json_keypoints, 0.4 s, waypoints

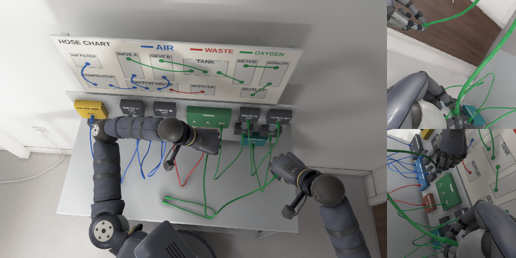R 447 -178 576, 13 -5 -99, 41 91 1, 0, tips 15 37 124, 16 58 126, 7 45 63, -10 42 56, -22 41 51. L 453 54 514, 32 2 -95, -17 98 -4, 1, tips 15 -35 124, 16 -57 125, 6 -45 62, -10 -42 56, -22 -42 51. Base. Camera 116 -62 1442, 37 20 -91, 46 -89 -1
{"right": {"points": [431.4, -171.8, 695.1, 442.7, -187.1, 576.2, 450.8, -168.8, 576.3], "thumb": [15.4, 37.0, 123.5], "index": [15.8, 58.5, 125.5], "middle": [6.9, 45.1, 62.8], "ring": [-10.4, 42.4, 55.9], "little": [-22.0, 41.4, 50.5]}, "left": {"points": [414.5, 51.8, 627.2, 451.6, 64.4, 513.3, 455.1, 43.8, 514.1], "thumb": [14.8, -35.1, 123.6], "index": [16.3, -57.2, 125.3], "middle": [6.5, -44.7, 62.4], "ring": [-9.8, -42.3, 56.2], "little": [-22.2, -42.4, 50.9]}, "base": [0.0, 0.0, 0.000]}

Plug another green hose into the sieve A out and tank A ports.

{"right": {"points": [447.3, -220.5, 641.2, 433.2, -223.5, 521.6, 444.8, -206.5, 521.6], "thumb": [18.8, 65.2, 109.8], "index": [21.7, 28.9, 110.9], "middle": [6.8, 45.1, 62.7], "ring": [-10.6, 42.6, 55.8], "little": [-21.4, 40.9, 50.8]}, "left": {"points": [367.7, 82.2, 690.3, 451.5, 87.3, 603.9, 450.3, 66.9, 604.0], "thumb": [20.5, -63.3, 111.3], "index": [21.7, -28.7, 110.1], "middle": [6.5, -44.7, 62.3], "ring": [-9.8, -42.4, 56.1], "little": [-21.9, -42.4, 50.8]}}
